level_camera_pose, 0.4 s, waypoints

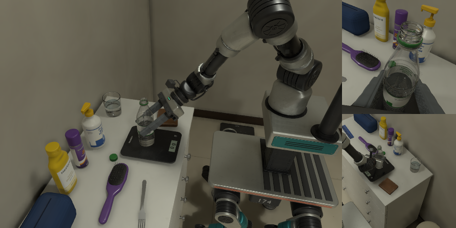R -106 664 707, -77 58 -26, -32 1 95, 58. Camera 772, 1 65 76, 100 -1 0
R474666427423558474468501595058

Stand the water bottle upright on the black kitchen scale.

R474667427423558474468500595054
